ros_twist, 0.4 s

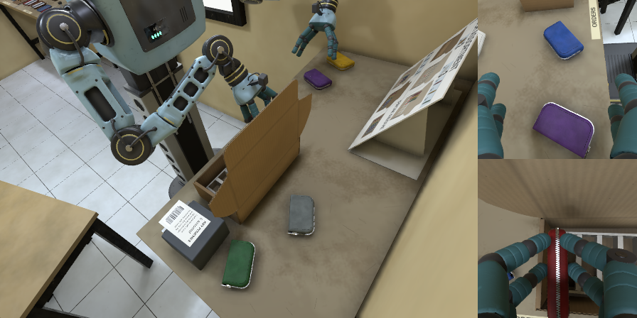R 427 17 153, 55 12 -83, 5 -99 -11, 8, tips 19 -14 129, 19 10 128, -19 18 130, -19 -17 130. L 357 368 138, 13 -72 -69, -99 -5 -14, 112, tips 19 66 131, 19 -66 131, -19 -66 131, -19 66 131. Base. Camera 770 -396 659, -49 39 -78, 75 64 -16

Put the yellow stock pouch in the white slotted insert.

right_twist: {linear: {x: 0.011, y: -0.012, z: -0.024}, angular: {x: -0.13, y: -0.04, z: -0.11}}
right_gripper: {position: 0.008}
right_thumb: {thumb_x: 0.000, thumb_y: 0.000, thumb_z: 0.000}
right_index: {index_x: 0.000, index_y: 0.000, index_z: 0.000}
right_middle: {middle_x: 0.000, middle_y: 0.000, middle_z: 0.000}
right_ring: {ring_x: 0.000, ring_y: 0.000, ring_z: 0.000}
left_twist: {linear: {x: 0.014, y: 0.167, z: -0.068}, angular: {x: 0.59, y: 0.05, z: -0.42}}
left_gripper: {position: 0.112}
left_thumb: {thumb_x: 0.000, thumb_y: 0.000, thumb_z: 0.000}
left_index: {index_x: 0.000, index_y: 0.000, index_z: 0.000}
left_middle: {middle_x: 0.000, middle_y: 0.000, middle_z: 0.000}
left_ring: {ring_x: 0.000, ring_y: 0.000, ring_z: 0.000}
cmd_vel: {linear: {x: 0.000, y: 0.000}, angular: {z: 0.000}}
